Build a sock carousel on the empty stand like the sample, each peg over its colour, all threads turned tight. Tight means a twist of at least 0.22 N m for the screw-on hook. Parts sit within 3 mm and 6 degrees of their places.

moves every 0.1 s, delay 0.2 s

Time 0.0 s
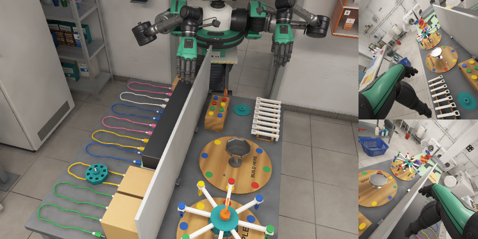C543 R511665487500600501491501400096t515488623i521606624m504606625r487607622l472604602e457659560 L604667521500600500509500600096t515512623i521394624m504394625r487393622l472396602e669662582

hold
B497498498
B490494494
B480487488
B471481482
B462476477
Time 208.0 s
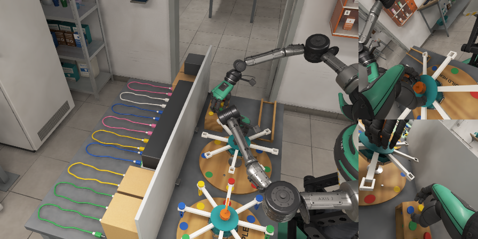C543 R547728502500600500421500439031t515523624i524570626m506570625r490540566l478539559e646658522 L559716445499600500439499421045t515483625i521423626m504423625r488423622l472421609e568680351

Lt500496500i500506500m500505500r500505500l500505500
Lt500496500i500506500m500505500r500505500l500505500
Lt500496500i500506500m500505500r500505500l500505500
Lt500495500i500506500m500505500r500505500l500505500
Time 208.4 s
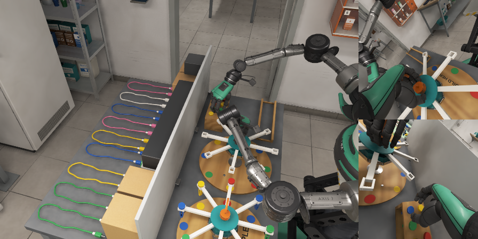C543 R547728502500600500421500439031t515523624i524570626m506570625r490540566l478539559e646658522 L559716445499600500439499421034t515478625i521430626m504429625r488429622l472427609e568680351

L500502500t499500500i500501500m500505500r500505500l500505500
L500505500i500501499m500505500r500505500l500505500
L500507499t500497499i500504499m500501500r500506500l500506500
L500509499t502481495i500511497m500503498r500505500
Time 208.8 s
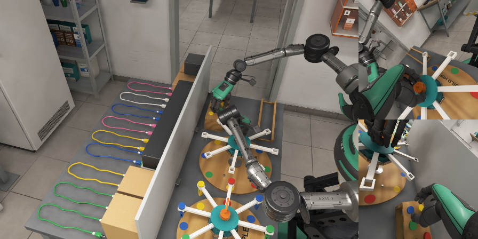C543 R547728502500600500421500439031t515523624i524570626m506570625r490540566l478539559e646658522 L559716445499600500439500421029t515478625i521433626m504435626r488436622l472434609e569680351

L500511499t503467489i499518495m500506497
L500512499t505459483i499522492m500510496
L499513499t504460483i499522492
L499514500
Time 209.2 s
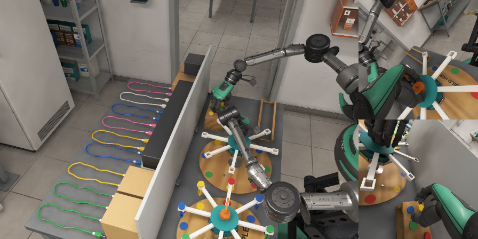C543 R548727502500600500421500439031t515523624i524570626m506570625r490540566l478539559e646658522 L559717445499600501439500420024t516475624i522436625m504436625r488441622l472438609e569680351

hold
L500514499500502499500
L500515499500504499500
L499515499499505500500
L499515499499503500500
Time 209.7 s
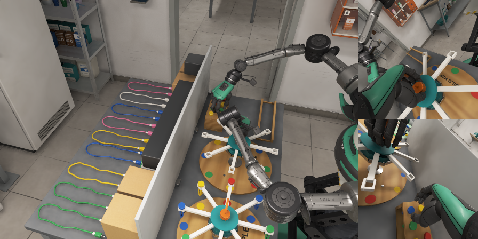C543 R548728502500600500421500439031t515523624i524570626m506570625r490540566l478539559e646658522 L559717445499600501439500421023t516475624i523436625m504437625r488441622l472438609e569680351

hold
hold
R499508502
R499516503
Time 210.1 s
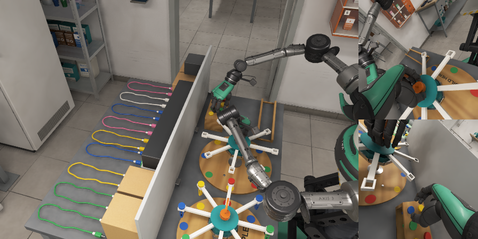C543 R548727502500600500421500439031t515523624i524570626m506570625r490540566l478539559e646658522 L559717445499600501436500423023t517475624i523436625m504437625r488441622l472438609e569680352

R499521503
R499519502
R499513501
hold
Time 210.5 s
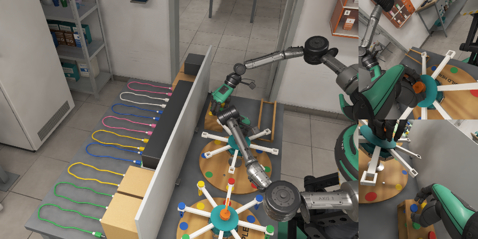C543 R548734503500600500421500439031t515523624i524570626m506570625r490540566l478539559e645660522 L559717445499600501436500423023t517475624i523436625m504437625r488441622l472438609e569680352

hold
Rt500504500i500497500m500498501
Rt500506500i500494500m500496501
Rm500495500
Rt500506500i500494500m500494500
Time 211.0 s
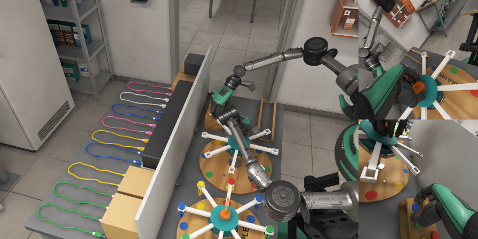C543 R548735503500600500421500439030t515524625i524568626m506569625r490540566l478539559e645661522 L559717445499600501436500423023t517475624i523436625m504437625r488441622l472438609e569680352

Rt500506500i500494500m500494500
Ri500494500m500495500
Rt500506499i500497499m500498499
R498502501t501515495i499494497m500494497r500500498l501500499
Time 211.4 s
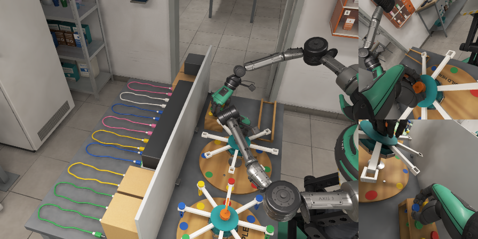C543 R548735503500600500421500439019t515529625i524562626m506563626r490540566l478539559e645661522 L559717445499600501436500423023t517475624i523436625m504437625r488441622l472438609e569680352

Rt503525491i498490496m499490495r500500497l501500497
Rt503527489i498488495m499488494
R498500500t503526490i498486495m499487494r500500497l501500497
R498490500r500500497l501501498
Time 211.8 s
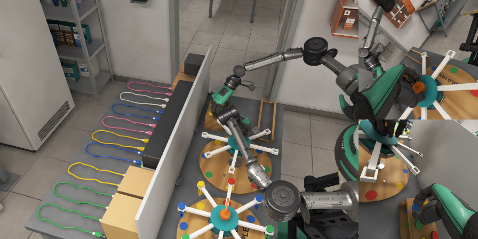C543 R548735503500600500421500439015t515532624i524561625m506562625r491540563l479539557e645661522 L559717445499600501436500423023t517475624i523436625m504437625r488441622l472438609e569680352

R499478501l500501498
R499465501r499500497l500500498 L500515499
R499456500l500500498e506481500 Le501507499
R502447496500503499500r500501497l500501498e512477500
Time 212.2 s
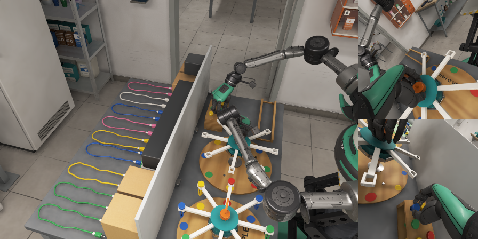C543 R548729503500600500421500439014t515532624i525560625m506562625r491540561l479540554e646660522 L559717445499600501436500423023t517475624i523436625m504437625r488441622l472438609e569680352

R509444491500508499500e518475501
R521451482500515499500e531481505
R532462474499523499500r500501499l500501499e540489507
R538471467499529500500e543495507
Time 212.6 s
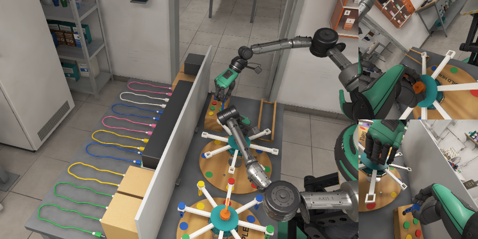C543 R551708500500600500416500445014t515532624i525560625m506562625r490541558l479541552e651651522 L559717445499600501436500423023t517475624i523436625m504437625r488441622l472438609e569680352

R542480463499532499500e537503506
R542489461499533499500r499501499e525507504
R540496461499535499500e512502501
R535499458499535499500
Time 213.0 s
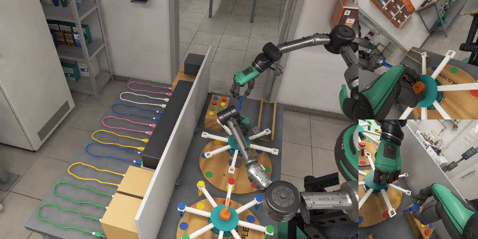C543 R568696486500600500401500483014t515532624i525560625m506562625r490542557l478542551e667649525 L559717445499600501437500423023t517475624i523436625m504437625r488441622l472438609e569681352

R531500454499535498500
R526502449499535498500
R523502446500535498500
R520503443500533498500e438446452
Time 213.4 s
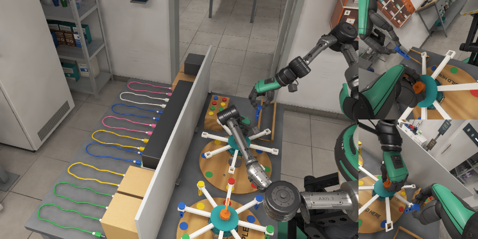C543 R583695468499600499405500533014t515532624i525560625m506562625r490542556l478542551e668646524 L559717445499600501437500423023t517475624i523436625m504437625r488441622l472438609e569681352

R518503442499530498500e439453441
R515506446499525498500e449462438
R513509455499520498500e461473443
R508514470499513498500e472487459
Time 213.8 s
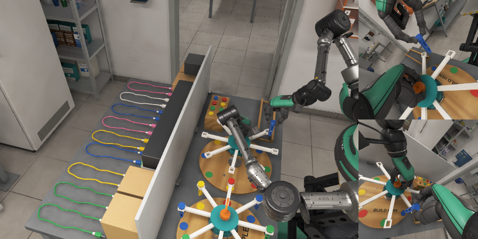C543 R591696445499600500429499571014t515532624i525560625m506562625r490542556l478542551e645625507 L559717445499600501436500423023t517475624i523436625m504437625r488441622l472438609e569681352

R503516484499508498500e481498477
R501513494
hold
hold
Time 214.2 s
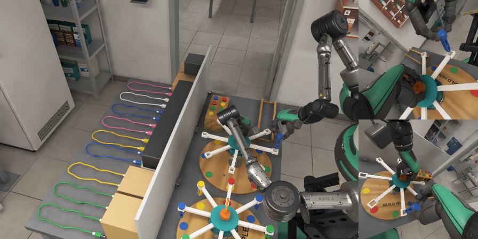C543 R595702434500600500443500582014t515532624i525560625m506562625r490542556l478542551e631618488 L559717445499600501436500423023t517475624i523436625m504437625r488441622l472438609e569681352

R498500501
hold
Ri496486495r500501499
R497500501
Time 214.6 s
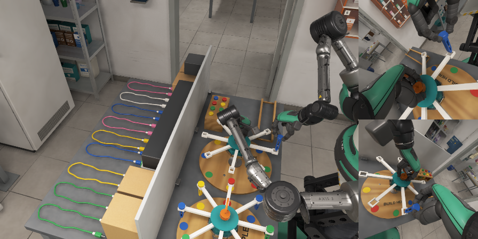C543 R595702434500600500443500582014t515532624i525560625m506562625r490542556l478542551e631618488 L559717445499600501436500423023t517475624i523436625m504437625r488441622l472438609e569681352

hold
R497501501
Rt503522492i497487495m500488495
Rt503517494i498490496m501490496
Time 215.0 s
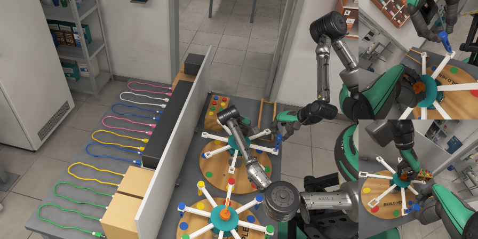C543 R594701434500600499443501582014t515532624i524560625m505562625r490543556l478542551e631619488 L559717445499600501436500423023t517475624i523436625m504437625r488441622l472438609e569681352

hold
R499500501501500501500m500491496
R499500499502501501500t502519494
R499503498503501501500
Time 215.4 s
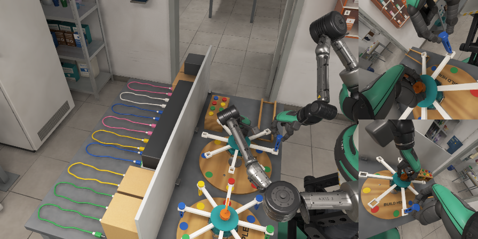C543 R594702434500600500443500582015t515531624i524560625m507562625r490543556l478542551e631619488 L559717445499600501436500423023t517475624i523436625m504437625r488441622l472438609e569681352

R499508499
R499510501
hold
R498502501
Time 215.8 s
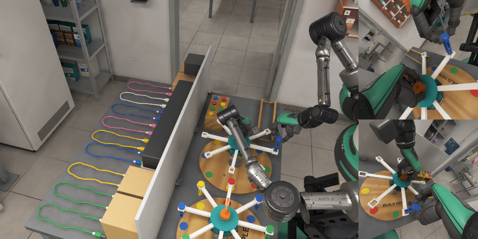C543 R594704434499600503443497582015t515531624i524560625m506562625r490543556l478542551e630618485 L559717445499600501436500423023t517475624i523436625m504437625r488441622l472438609e569681352

hold
hold
R499505502498500500500
R499510503497499501500
R499516502
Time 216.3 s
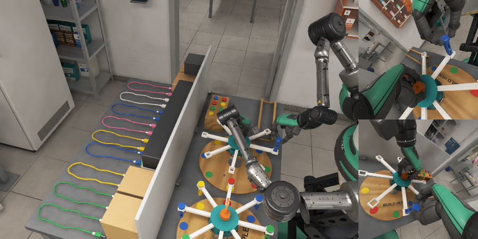C543 R594705434499600503443497582015t515531624i524560625m506562625r490543556l478542551e629619485 L559717445499600501436500423023t517475624i523436625m504437625r488441622l472438609e569681352

R499519501
R500521501t503521493i497489497m500491497
R499519501t503524492i497488496m500489496
R499513501t503526490i497487495m500488495
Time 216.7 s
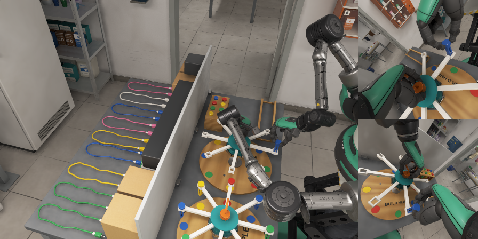C543 R595710434497600500443498582015t515531624i524559625m506562624r490543556l478542551e627620486 L559717445499600501436500423023t517475624i523436625m503437625r488441622l472438609e569681352

R499508501
R499506502
hold
R499506501
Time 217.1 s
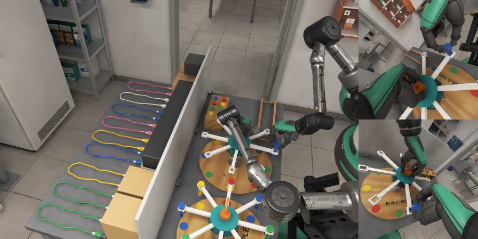C543 R595713434497600500443498582014t515531624i524560625m506562625r490543556l478542551e625622485 L559717445499600501436500423023t517475624i523436625m503437625r488441622l472438609e569681352

R499509501
R499513501
R499517501e493503494
R499519501
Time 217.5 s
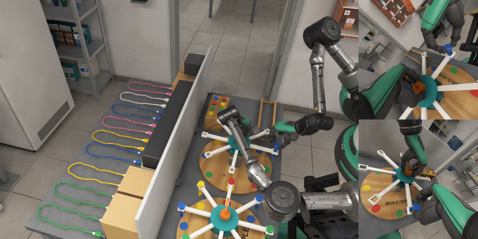C543 R594714434497600500443498582014t515531624i524560625m506562625r490543556l478542551e625622485 L559717445499600501436500423023t517475624i523436625m503437625r488441622l472438609e569681352

R499519501
R499518502
R499513501
hold
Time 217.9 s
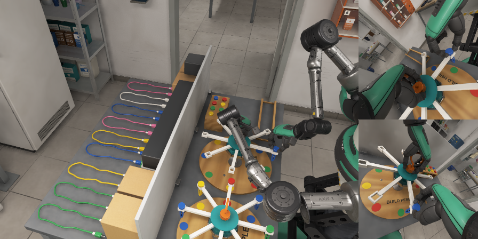C543 R595719434497600500443498582014t515531624i524560625m506562625r490543556l478542551e623624483 L559717445499600501436500423023t517475624i523436625m503437625r488441622l472438609e569681352

R499507502499500499500i498488496
hold
hold
R499502501t502520493i498491497m500491496
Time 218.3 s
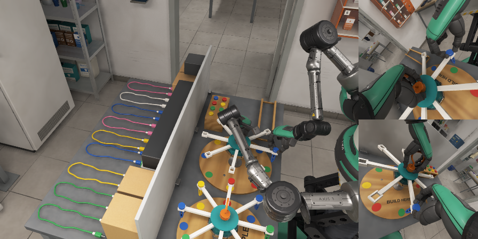C543 R595720434497600500443498582014t515531624i524559625m506562625r490543556l478542551e622624482 L559717445498600501436500423023t517475624i523436625m503437625r488441622l472438609e569681352

R499498501t500507498i499497499m500497499
R499498501t500499500i499500500m500501500
R499498501t500498500i500501500
R498490505t500498500i500501500m500501500
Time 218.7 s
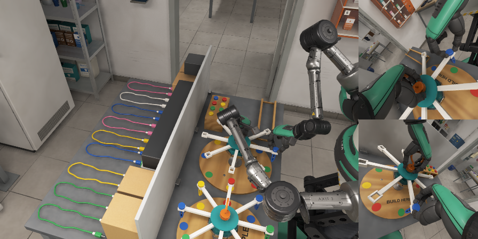C543 R595719434498600500443499582017t515530624i524561625m506563625r490543556l478542551e622624483 L559717445499600501436500423023t517475624i523436625m503437625r488441622l472438609e569681352

R496482511t500498500i500501500m500502500
R491481527500497500500t500495500i500506500m500505500r500499501l500499501
R487488544500493499500i500507500m500505500r500499502l500498504e536500543
R483495557500489499500m500504500r500498506l500499503e545508552
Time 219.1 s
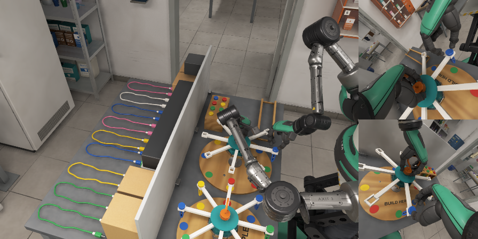C543 R594714437498600499442499582021t515528624i524562625m506565625r490543556l478542551e625623486 L559717445499600501436500423023t517475624i523436625m503437625r488441622l472438609e569681352

R480499562501486500500i500503500r500499504l501499505e549524558
R476501562501484500500r500497504e549547561
R473502562501483500500r500498503l501499504e549562555
R468502561501483500500r500499503e544559540
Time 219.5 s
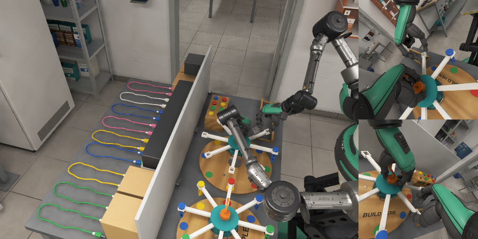C543 R587712460499600499429500571031t515524624i524569625m506569625r490541561l478540556e643627507 L559717445499600501436500423023t517475624i523436625m503437625r488441622l472438609e569681352

R464503559501482500500e534544523
R460505556501482500500r500501502l500500501e522531513
R459508554501482500500
R459515552501483500500
